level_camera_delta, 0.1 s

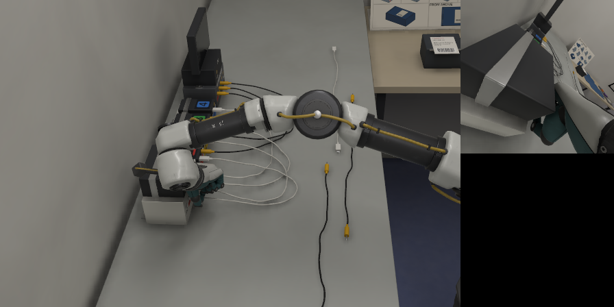R -139 926 1011, 8 100 5, 29 -7 96, 0, tips 17 38 105, 19 57 107, 6 43 70, -10 40 62, -22 40 56. Base. Camera 1815, -5 62 79, 100 8 0

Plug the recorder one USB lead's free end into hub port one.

R501500500500500500511t500491501i499508501m500501503r500500503l500500502 B500500500
